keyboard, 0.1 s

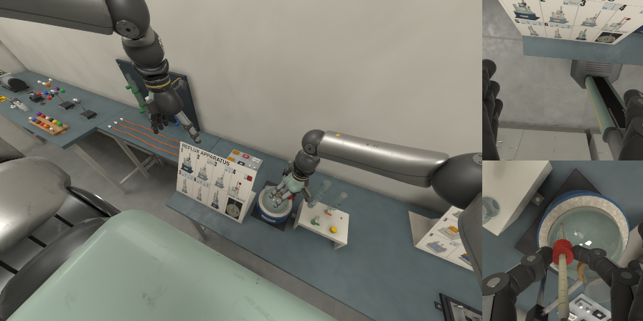R 215 638 329, -1 100 -4, -95 -2 -31, 16, tips 0 -17 144, 23 81 143, 0 16 146, -23 79 144. L -205 342 402, 0 100 0, 90 0 -43, 126, tips 0 76 145, 23 -74 147, 0 -74 147, -23 -74 147. Base. Camera 830, 0 77 64, 100 0 0

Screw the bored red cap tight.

R> s1 e1 x15 thumb 0 -6 3 index 0 1 0 middle 0 8 8 ring 0 -1 1
